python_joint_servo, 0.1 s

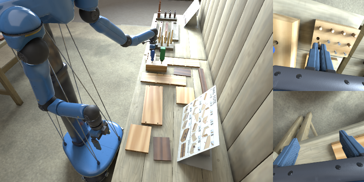R joints 5 -20 130 0 -103 -5, 327 -239 119, 12 -1 -99, 0 100 -1, 94. L joints 64 37 52 -1 -89 -50, 330 726 91, -1 1 -100, -24 97 2, 6. Torso joints 716. Base. Camera 681 -659 993, -25 68 -69, 94 34 -1
right.servo_j([0.092, -0.355, 2.272, -0.002, -1.794, -0.094])
right.gripper.move(0.094)
left.servo_j([1.110, 0.652, 0.908, -0.014, -1.551, -0.868])
left.gripper.move(0.006)
torso.move(0.716)
base.move(0.000, 0.000, 0.000)

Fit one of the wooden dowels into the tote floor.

right.servo_j([0.092, -0.354, 2.271, -0.002, -1.794, -0.095])
left.servo_j([1.069, 0.700, 0.948, -0.078, -1.611, -0.692])
left.gripper.move(0.000)
